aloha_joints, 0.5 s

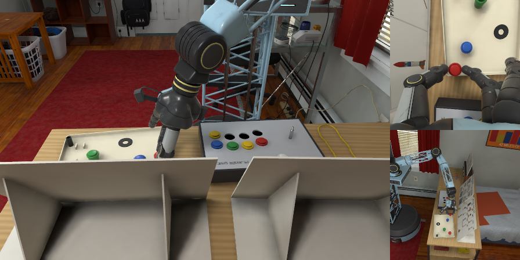R joints -23 71 -56 94 61 37 121, 780 -256 71, 10 -34 -94, -99 -11 -6, 30, tips 0 -27 176, 30 114 165, 0 26 178, -30 117 163. Torso joints 584. Camera 1319 -152 537, -81 -3 -59, -4 100 0
[-0.403, 1.240, -0.983, 1.641, 1.068, 0.649, 2.119, 0.20, 0.000, -0.027, 0.176, 0.030, 0.114, 0.165, 0.000, 0.026, 0.178, -0.030, 0.117, 0.163, 0.584]

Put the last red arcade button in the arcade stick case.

[-0.382, 1.056, -0.862, 1.788, 1.112, 0.496, 1.653, 0.10, 0.000, -0.025, 0.175, 0.030, 0.111, 0.168, 0.000, 0.022, 0.177, -0.030, 0.110, 0.168, 0.583]
